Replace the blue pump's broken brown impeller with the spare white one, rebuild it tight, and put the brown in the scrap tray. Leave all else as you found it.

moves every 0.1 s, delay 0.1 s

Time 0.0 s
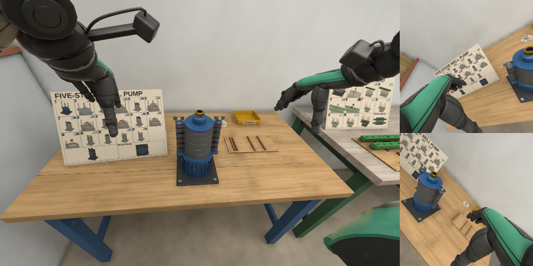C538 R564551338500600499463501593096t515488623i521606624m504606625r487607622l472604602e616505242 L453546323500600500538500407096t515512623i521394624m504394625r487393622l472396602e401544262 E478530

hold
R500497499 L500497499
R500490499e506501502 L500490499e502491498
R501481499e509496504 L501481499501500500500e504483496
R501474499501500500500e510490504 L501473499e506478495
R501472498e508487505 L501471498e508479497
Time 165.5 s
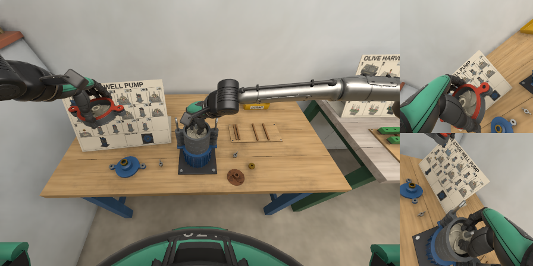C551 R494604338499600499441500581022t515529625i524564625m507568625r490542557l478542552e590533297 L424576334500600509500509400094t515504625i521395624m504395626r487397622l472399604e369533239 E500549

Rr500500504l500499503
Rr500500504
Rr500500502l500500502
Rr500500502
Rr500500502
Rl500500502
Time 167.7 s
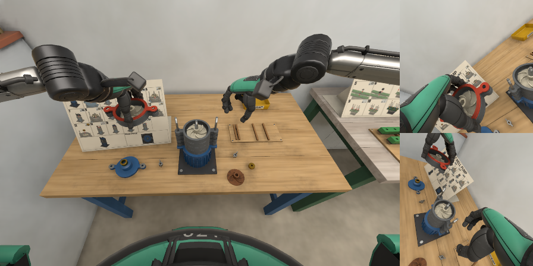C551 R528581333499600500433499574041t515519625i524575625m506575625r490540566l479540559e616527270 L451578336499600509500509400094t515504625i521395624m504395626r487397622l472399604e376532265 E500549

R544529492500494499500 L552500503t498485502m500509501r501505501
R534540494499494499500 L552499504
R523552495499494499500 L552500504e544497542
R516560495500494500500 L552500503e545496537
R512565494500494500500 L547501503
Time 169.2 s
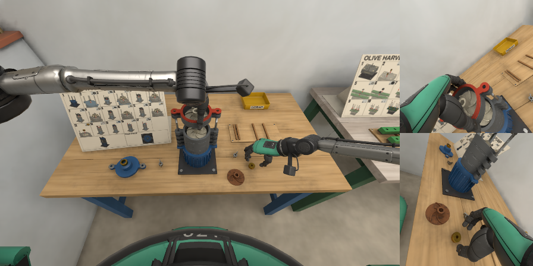C551 R555643327500600500418500557041t515519625i524575625m506575625r490540566l479540559e619544263 L497583339499600509500509400094t515504625i521395624m504395626r487397622l472399604e412534300 E500549

L500499500
hold
L500499500500499501500
L500500500500498501500
L500502500
L500504500e500498500
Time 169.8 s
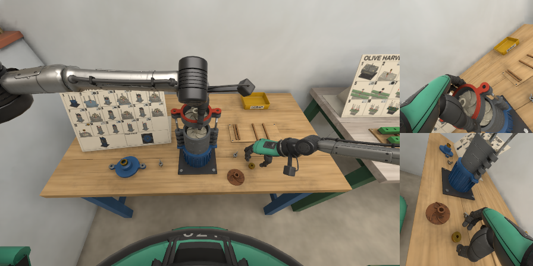C551 R555643327500600500418500557041t515519625i524575625m506575625r490540566l479540559e619544263 L497583339498600509502509400094t515504625i521395624m504395626r487397622l472399604e413534300 E500549

L500504500
L500504500
L500506499
R500500500 L500505499
L500505500
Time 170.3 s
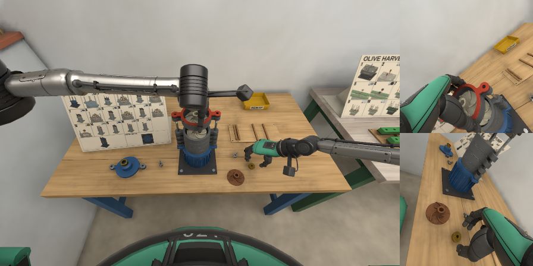C551 R555644327500600500418500557041t515519625i524575625m506575625r490540566l479540559e619544264 L497586340498600509502509400094t515504625i521395624m504395626r487397622l472399604e413535301 E500549

L500505500
L500505500
L500505499
L500505499
L500505500
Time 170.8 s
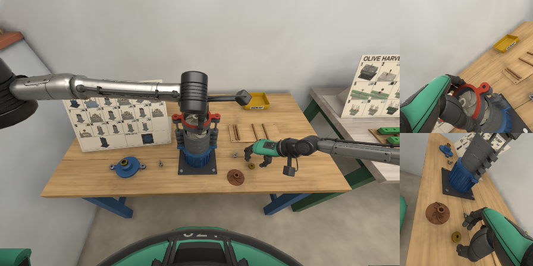C551 R555644327500600500418500557041t515519625i524575625m506575625r490540566l479540559e619544264 L497589339498600509502509400094t515504625i521395624m504395626r487397622l472399604e413536301 E500549

L500505500
L500505500
L500505499
L500505500
L500505500
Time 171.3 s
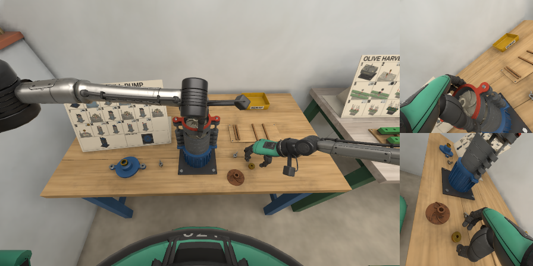C551 R555644327500600500418500557041t515519625i524575625m506575625r490540566l479540559e619544264 L497593340498600509502509400094t515504625i521395624m504395626r487397622l472399604e414538301 E500549

L500505500
L500505499
L500505500
L500505500
L500505500
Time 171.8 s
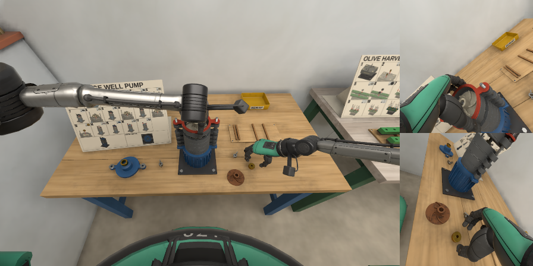C551 R555644327500600500418500557041t515519625i524575625m506575625r490540566l479540559e619544264 L497595340498600509502509400094t515504625i521395624m504395626r487397622l472399604e414539301 E500549

L500505499
L500506499
L500506500
L500505500
L500505500
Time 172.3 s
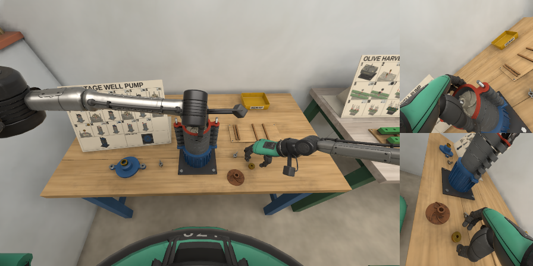C551 R555644327500600500418500557041t515519625i524575625m506575625r490540566l479540559e619544264 L498599340498600509502509400094t515504625i521395624m504395626r487397622l472399604e414541300 E500549

L499505499e499500500
L499505500e499500500
L500499500r502505501e499501500
hold
hold
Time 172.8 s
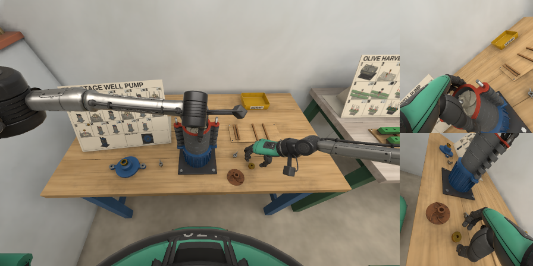C551 R555643327500600500418500557041t515519625i524575625m506575625r490540566l479540559e619544264 L498599340498600509502509400094t514504625i521395624m504395626r488397622l472399604e414541301 E500549

hold
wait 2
L499500500t499492502i500502501m500504501r500502501l500499500
Lt501500500i500501500m500501500r500501500
Lt500501500i500499500m500499500r500499500
Lt500501500i500498499m500498499r500498500l500499499
